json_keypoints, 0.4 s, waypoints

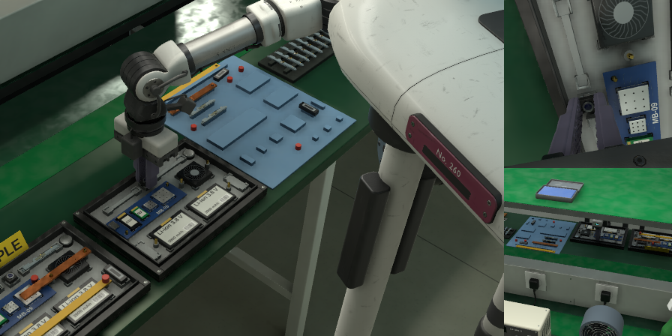R 607 276 27, 0 0 -100, -91 -41 0, 15. Base. Camera -419 656 1040, 64 -38 -67, -44 -89 7
{"arm": {"points": [606.9, 276.0, 147.0, 622.9, 283.3, 27.0, 591.3, 269.0, 27.0]}, "base": [0.0, 0.0, 0.000]}

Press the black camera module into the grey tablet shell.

{"arm": {"points": [606.7, 275.6, 149.0, 616.2, 280.3, 29.1, 598.0, 272.1, 29.0]}, "base": [-0.1, 0.0, 0.000]}
